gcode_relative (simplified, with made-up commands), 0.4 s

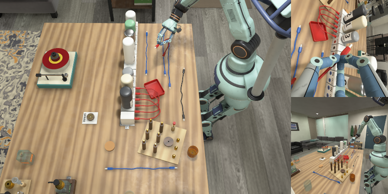R 433 -108 263, 50 63 -60, 86 -29 41, 0, tips 0 -6 145, 4 4 142, -7 7 146. Base. Camera 505 965 1469, 1 -50 -87, -100 -1 0

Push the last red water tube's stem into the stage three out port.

G91 G1 X23.7 Y42.8 Z-52.5 A6.1 B-4.7 C-20.2 S0.0
